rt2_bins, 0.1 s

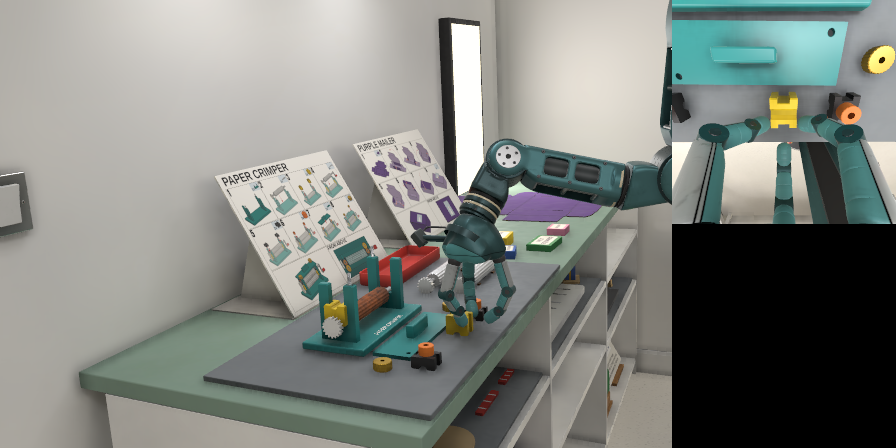R 411 -2 903, 0 0 -100, -84 -55 0, 34, tips 0 -28 152, 24 14 153, -18 11 151. Base. Camera 560 1089 1277, 6 -98 -19, -100 -4 -7

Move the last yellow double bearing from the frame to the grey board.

0 129 128 135 128 128 128 190 128 128 128 128 128 128 128 128 128 128 128 128
